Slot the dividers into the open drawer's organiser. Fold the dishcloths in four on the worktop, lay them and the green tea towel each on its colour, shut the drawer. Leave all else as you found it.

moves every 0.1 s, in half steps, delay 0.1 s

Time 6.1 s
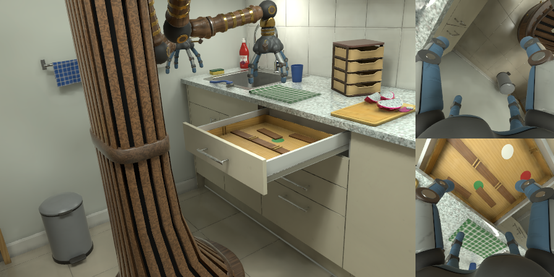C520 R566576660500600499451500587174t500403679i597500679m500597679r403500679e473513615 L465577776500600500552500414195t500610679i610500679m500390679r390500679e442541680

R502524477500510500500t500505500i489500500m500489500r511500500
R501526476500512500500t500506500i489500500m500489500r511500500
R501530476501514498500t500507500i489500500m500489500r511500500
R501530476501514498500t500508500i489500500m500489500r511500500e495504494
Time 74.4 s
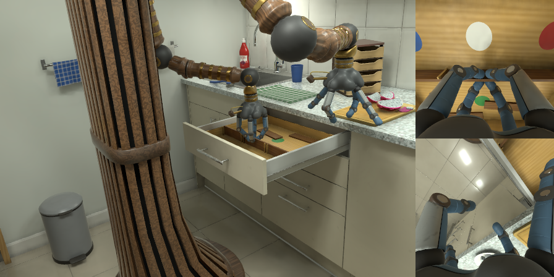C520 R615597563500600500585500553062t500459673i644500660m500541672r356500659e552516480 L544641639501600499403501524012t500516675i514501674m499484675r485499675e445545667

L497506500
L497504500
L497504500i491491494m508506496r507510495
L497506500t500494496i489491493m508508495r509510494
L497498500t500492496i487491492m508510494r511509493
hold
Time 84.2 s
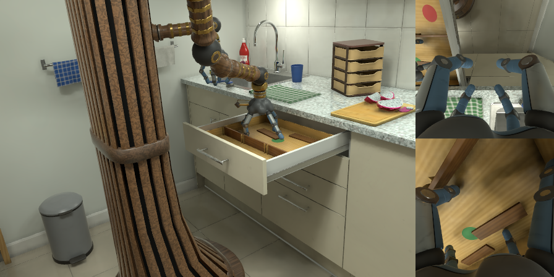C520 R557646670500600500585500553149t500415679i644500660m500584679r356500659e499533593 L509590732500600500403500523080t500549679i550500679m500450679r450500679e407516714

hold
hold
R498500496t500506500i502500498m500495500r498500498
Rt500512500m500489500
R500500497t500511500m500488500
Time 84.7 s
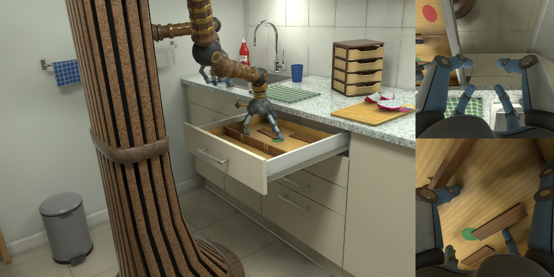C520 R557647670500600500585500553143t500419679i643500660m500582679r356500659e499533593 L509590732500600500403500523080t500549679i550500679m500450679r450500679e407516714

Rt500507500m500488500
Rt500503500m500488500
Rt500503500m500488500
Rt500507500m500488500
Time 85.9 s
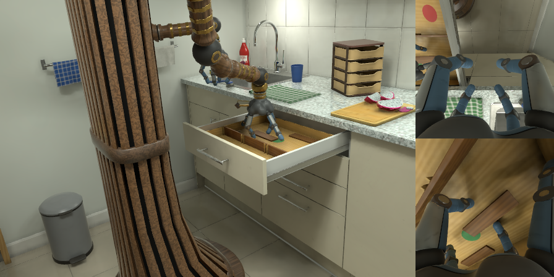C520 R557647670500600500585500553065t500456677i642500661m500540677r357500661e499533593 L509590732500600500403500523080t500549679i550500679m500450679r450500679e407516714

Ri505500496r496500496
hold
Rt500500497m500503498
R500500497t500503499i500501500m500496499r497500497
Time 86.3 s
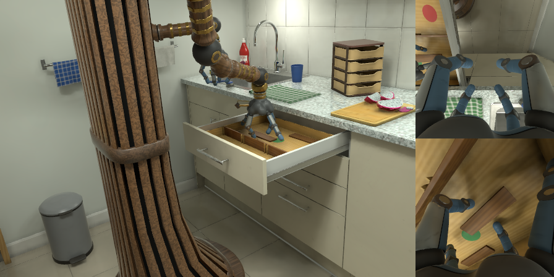C520 R557647670500600500585500553068t500456677i645500658m500544677r358500661e499533593 L509590732500600500403500523080t500549679i550500679m500450679r450500679e407516714

Rt500509497i496500503m500487495r500500499
R498502499t500516493i493500506m500478490r503500502
R498504499t500515492i492500506m500478489r505500504
R500506497t500495497i504500496m500510501r492500493
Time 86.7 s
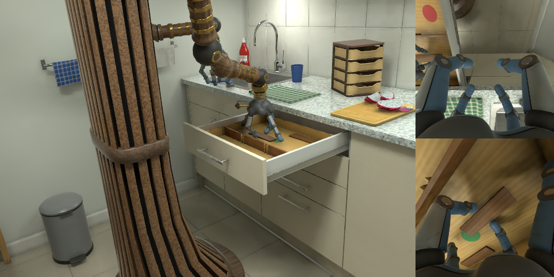C520 R557647670500600500585500553038t500469671i641500662m500527670r364500666e500533593 L509590732500600500403500523080t500549679i550500679m500450679r450500679e407516714

R500506497t500490500m500519507r492500493
R498508496t500491500m500517505
R498512496t500502496m500505497r495500496
R500508497t500504494m500498492r494500495
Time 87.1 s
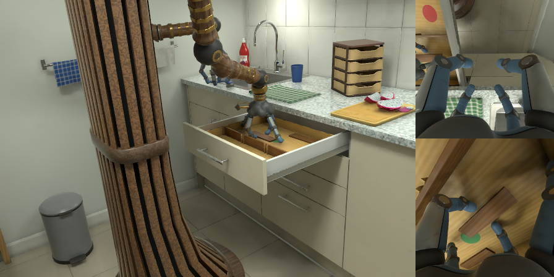C520 R557649670500600500585500553055t500462669i645500658m500537671r362500665e501533594 L509590732500600500403500523080t500549679i550500679m500450679r450500679e407516714

R500508497t500503495i498500502m500497493r495500496
Rt500500498i501500500r495500496
Rt500499500m500500499r496500496
R498498496
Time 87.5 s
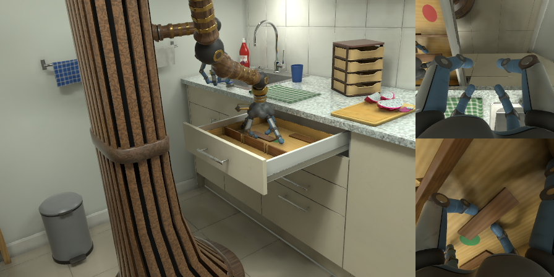C520 R557651670500600500585500553048t500466664i645500658m500534663r357500660e502532594 L509590732500600500403500523080t500549679i550500679m500450679r450500679e407516714

Ri502500498r496500496
Rt500501499i500500499r497500497
Ri502500498
Ri501500499
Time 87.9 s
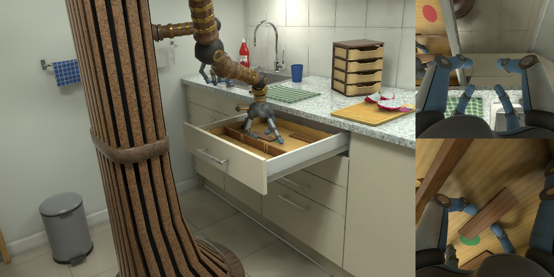C520 R557651670500600500585500553048t500466664i645500658m500534663r358500661e502532594 L509590732500600500403500523080t500549679i550500679m500450679r450500679e406516714

R502500497i500499500r497500497
R504502495i501500499
R502502494r497500497
R501502496r497500497
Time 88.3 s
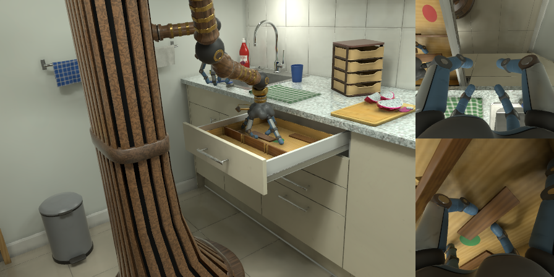C520 R558651669500600500585500553048t500467663i646500657m500534663r360500663e502532595 L509590732500600500403500523080t500549679i550500679m500450679r450500679e407516714

R500504497r494500495
Rt500499501r493500494
Rr493500494
Rm500501501r497500497
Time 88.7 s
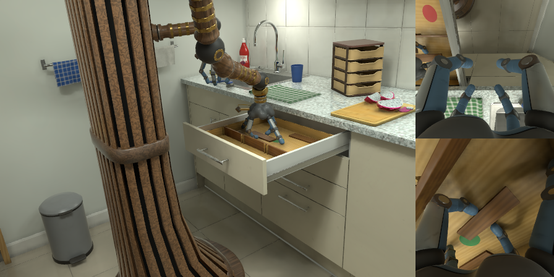C520 R558651669500600500585500553047t500467662i646500657m500533662r355500659e502532595 L509590732500600500403500523080t500549679i550500679m500450679r450500679e407516714

R499502494
hold
Rr497500497
Rm500502502
Rt500498502
hold
Rt500501501m500498501r498500498
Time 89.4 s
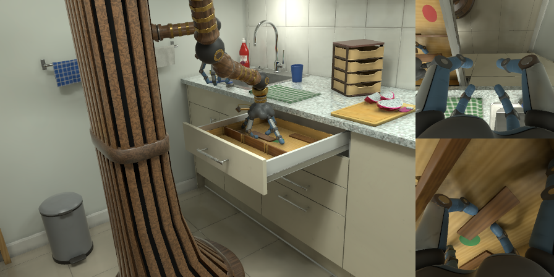C520 R558651669500600500585500553047t500467663i646500657m500533663r356500660e502532595 L509590732500600500403500523080t500549679i550500679m500450679r450500679e407516714

R498502496t500504500m500495500
hold
Rm500498500
Rt500499500i499500501m500498499
R499502494t500501499i495500505m500495497r501500500
Rt500502498i492500506m500493496r505500504
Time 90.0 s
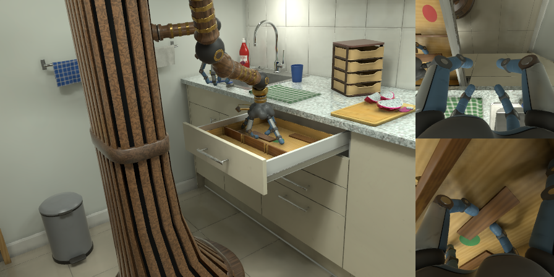C520 R558651670500600500585500553042t500469663i646500658m500530663r358500661e502532595 L509590732500600500403500523080t500549679i550500679m500450679r450500679e407516714

Ri492500506r507500506
Rt500504498i492500506m500493497r507500505
R498502496i492500506r508500505
Rr508500506
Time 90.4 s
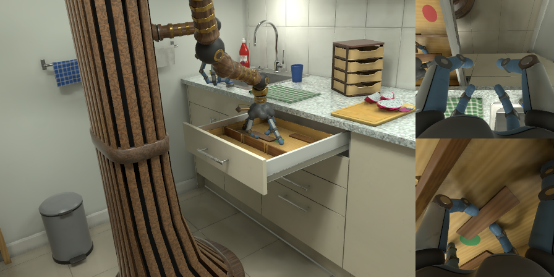C520 R558651669500600500585500553040t500469662i639500663m500529662r362500665e502532595 L509590732500600500403500523080t500549679i550500679m500450679r450500679e407516714

Ri492500506
hold
hold
R498502496i492500506r508500505
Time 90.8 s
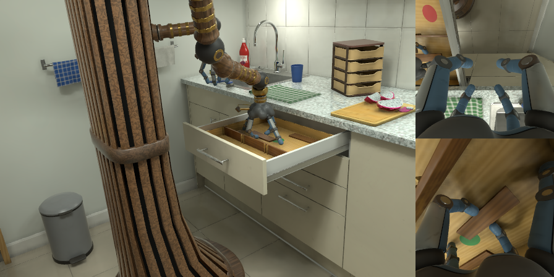C520 R558651669500600500585500553040t500469662i637500665m500529662r363500666e502532595 L509590732500600500403500523080t500549679i550500679m500450679r450500679e407516714

R498498496
R499492494
R499488494i492500505r508500505
R498482496i493500504r508500505
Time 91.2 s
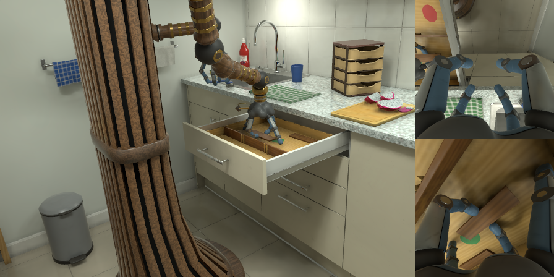C520 R558650669500600500585500553040t500469662i631500670m500529662r370500670e501533594 L509590732500600500403500523080t500549679i550500679m500450679r450500679e407516714

R500478497i494500503r508500505
R500478497i494500503r507500504
R500478497i493500503
R498478496i493500503r503500501
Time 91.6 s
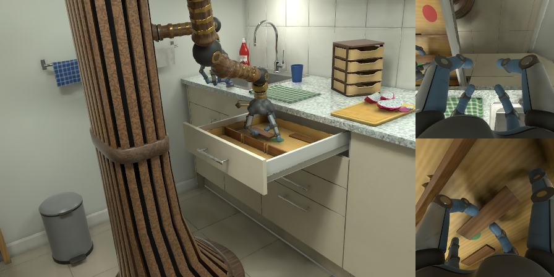C520 R558646669500600500585500553040t500469662i623500674m500529662r378500675e500534592 L509590732500600500403500523080t500549679i550500679m500450679r450500679e407516714

R500478497i494500503r503500501
R500478497
R498478496r504500501
R500478497
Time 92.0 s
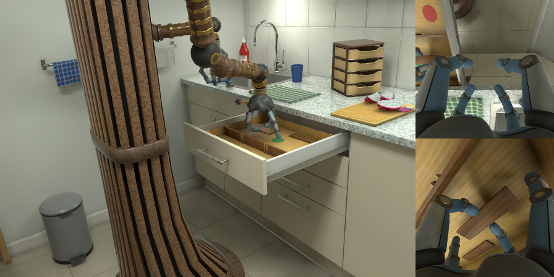C520 R558641669500600500585500553040t500469662i616500677m500529662r382500676e497535590 L509590732500600500403500523080t500549679i550500679m500450679r450500679e407516714

R500480497
R500486497
R500492497
hold
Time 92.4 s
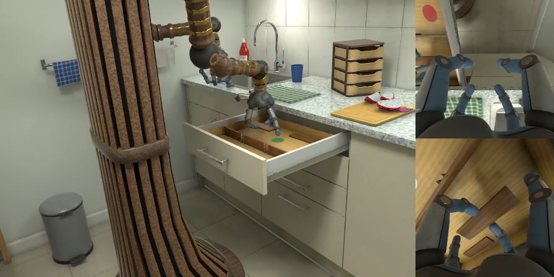C520 R558638669500600500585500553040t500469662i616500677m500529662r385500677e497535590 L509590732500600500403500523080t500549679i550500679m500450679r450500679e407516714

hold
hold
R498494496 L501498496
R498490496501500498500 L505496494
R498484493502500497500 L509494492
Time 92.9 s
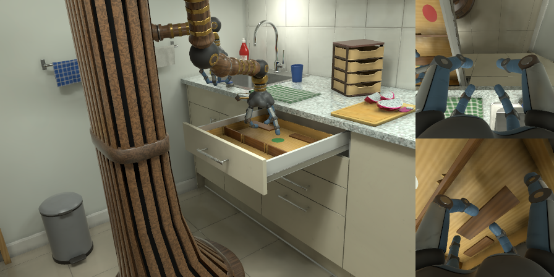C520 R558637669500600500585500553040t500469662i616500677m500529662r385500677e497535589 L510590732500600500403500523080t500549679i550500679m500450679r450500679e407516714

R497476490504500495500 L514494491
R497468490505500494500 L519492487
R495462489506500492500 L525490483
R495458489507500490500 L530488482
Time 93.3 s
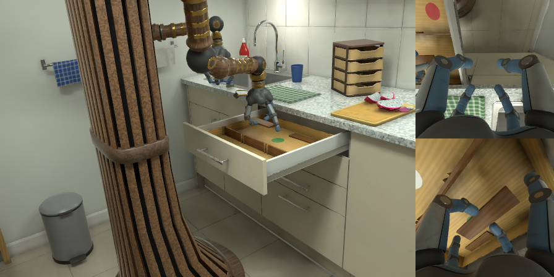C520 R557632668505600503585494553040t500469662i616500677m500529662r385500677e494538584 L513589730500600500403500523080t500549679i550500679m500450679r450500679e410516714

R495460486507500488500e484518458 L537486480
R496466485509500484500 L541486475
R496470485510500483500 L543486475
R499472484511500481500 L545484473
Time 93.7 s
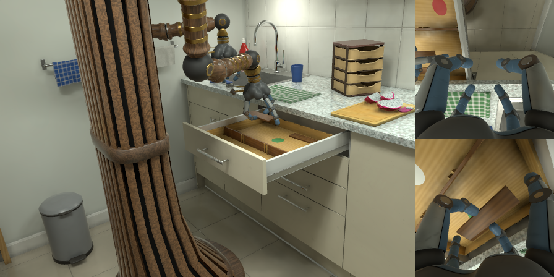C520 R557623666516598509584482552040t500469662i616500677m500529662r385500677e491543572 L521586726500600500403500523080t500549679i550500679m500450679r450500679e417517716

R499474484514500481500 L544484470
R498474486514500481500 L542486469
R498474486513500479500 L542488469501498498500e542496506
R498476486513500479500 L540490470
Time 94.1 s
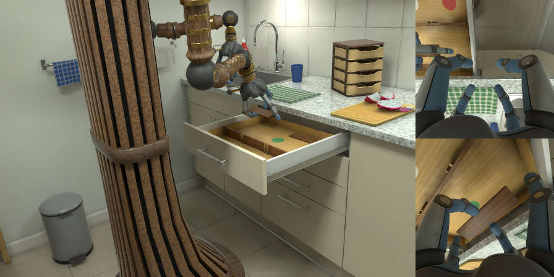C520 R557617663530593519579465549040t500469662i616500677m500529662r385500677e494547556 L531583720500600500403500523080t500549679i550500679m500450679r450500679e426517717

R498478486514500481500 L538490468
R498478486514500481500 L536490464
R497478488513500479500e521502454 L534492463
R498480486513500479500e515500459 L533494462
